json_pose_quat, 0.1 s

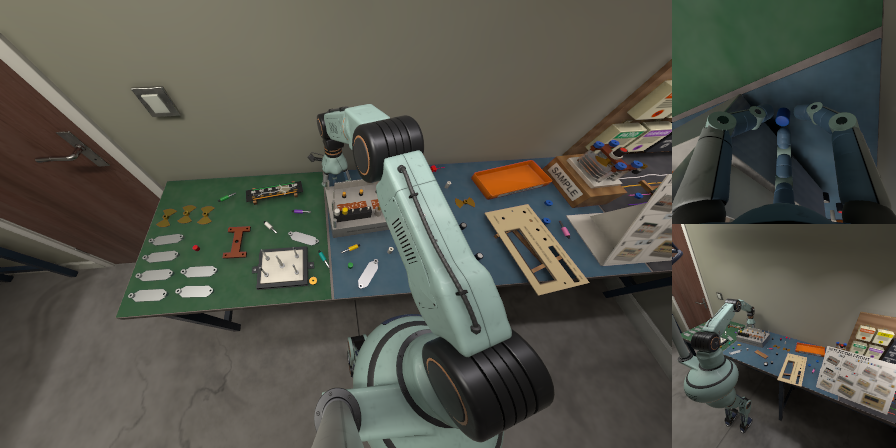R 603 153 20, -16 -5 -99, 58 -82 -5, 28, tips 0 -22 147, 19 11 147, -19 11 146. Base. Head -5 60. Camera 35 204 713, 50 -4 -87, -9 -100 0
{"arm": {"position": [0.603, 0.153, 0.020], "rotation": [0.001, 0.949, 0.304, -0.083], "gripper": 0.028, "thumb": [0.000, -0.022, 0.147], "index": [0.019, 0.011, 0.147], "middle": [-0.019, 0.011, 0.146]}, "base": [0.000, 0.000, 0.000], "head": [-0.087, 1.049]}

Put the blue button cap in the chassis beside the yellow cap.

{"arm": {"rotation": [0.001, 0.949, 0.304, -0.082], "gripper": 0.025, "thumb": [0.000, -0.019, 0.147], "index": [0.016, 0.009, 0.147], "middle": [-0.016, 0.010, 0.146]}, "head": [-0.090, 1.046]}
